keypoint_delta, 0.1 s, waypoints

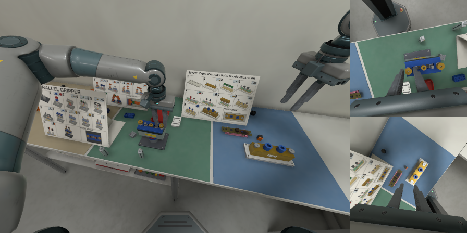R 439 307 363, 0 100 0, 23 0 -97, 34. L -68 459 389, 0 100 0, -97 0 23, 31. Base. Head 0 46. Camera 613, 0 72 69, 100 0 0

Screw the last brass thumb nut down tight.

R500500500500500500501500500 L500499500504501467497501533 B500500500 E497501
